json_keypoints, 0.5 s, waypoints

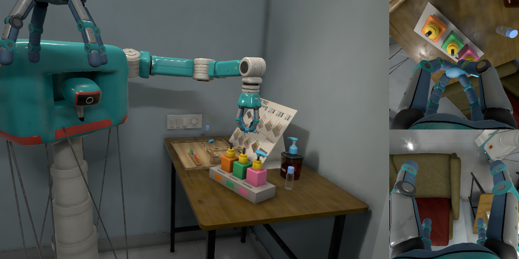R 513 -319 1215, 0 0 -100, 0 100 0, 126, tips 0 -73 123, 72 0 123, 0 72 123, -72 0 123. L 547 358 981, 0 0 -100, 47 89 0, 21, tips 0 16 123, 15 0 122, 0 -18 122, -19 0 123. Base. Camera 895 -562 1222, -51 82 -26, 84 53 3
{"right": {"points": [513.2, -319.2, 1335.4, 513.0, -392.3, 1215.4, 513.1, -246.2, 1215.4], "thumb": [0.0, -72.6, 123.2], "index": [72.4, 0.0, 123.3], "middle": [0.0, 72.4, 123.3], "ring": [-72.4, 0.0, 123.3]}, "left": {"points": [547.7, 358.1, 1100.8, 556.9, 376.3, 980.7, 537.8, 339.9, 980.8], "thumb": [0.0, 16.2, 123.4], "index": [14.9, 0.0, 121.8], "middle": [0.0, -18.4, 122.1], "ring": [-19.0, 0.0, 122.8]}, "base": [0.0, 0.0, 0.000]}

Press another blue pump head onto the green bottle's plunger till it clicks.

{"right": {"points": [513.0, -319.2, 1335.5, 512.9, -392.2, 1215.5, 513.0, -246.1, 1215.5]}, "left": {"points": [482.7, 434.6, 1083.5, 492.6, 446.6, 963.8, 480.3, 423.4, 963.4], "thumb": [-1.0, 0.3, 114.5], "index": [0.9, 0.0, 114.8], "middle": [-5.0, 0.6, 112.1], "ring": [4.0, 0.0, 109.8]}, "base": [-0.2, 0.1, 0.000]}
